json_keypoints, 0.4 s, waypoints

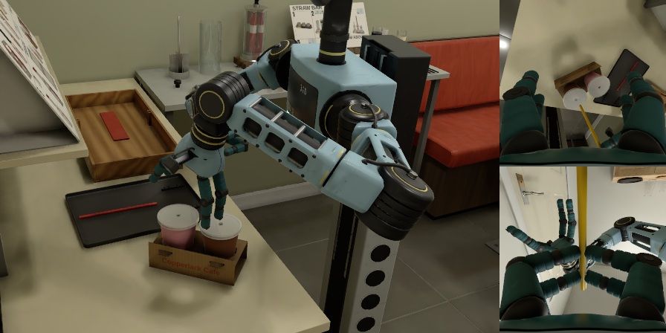R 338 177 306, 3 100 -1, -100 3 0, 2, tips 19 -9 108, 19 9 109, -19 9 108, -19 -9 108. L 428 286 272, 22 -27 -94, 60 -72 35, 112, tips 19 65 131, 19 -66 132, -19 -66 131, -19 66 131. Base. Camera 544 1107 769, -24 -85 -47, -97 24 5
{"right": {"points": [334.8, 56.8, 307.6, 349.4, 176.4, 306.5, 327.4, 177.1, 306.5], "thumb": [18.6, -8.9, 108.2], "index": [18.6, 9.2, 108.6], "middle": [-18.6, 9.2, 108.2], "ring": [-18.6, -8.9, 108.1]}, "left": {"points": [401.4, 317.4, 384.2, 467.6, 238.2, 294.3, 388.2, 332.9, 248.8], "thumb": [18.6, 65.4, 130.9], "index": [18.6, -66.0, 131.5], "middle": [-18.6, -65.6, 131.0], "ring": [-18.6, 65.5, 131.1]}, "base": [0.0, 0.0, 0.000]}

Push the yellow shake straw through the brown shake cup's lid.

{"right": {"points": [334.5, 64.0, 295.2, 349.0, 183.5, 295.1, 329.0, 184.3, 295.1], "thumb": [18.6, -4.2, 105.2], "index": [18.6, 0.3, 101.7], "middle": [-18.6, 1.3, 101.5], "ring": [-18.6, -1.8, 104.0]}, "left": {"points": [401.6, 317.3, 384.1, 467.8, 238.1, 294.2, 388.3, 332.8, 248.7], "index": [18.6, -65.9, 131.6], "middle": [-18.6, -66.0, 131.5], "ring": [-18.6, 65.3, 131.6]}, "base": [-0.1, 0.0, 0.000]}
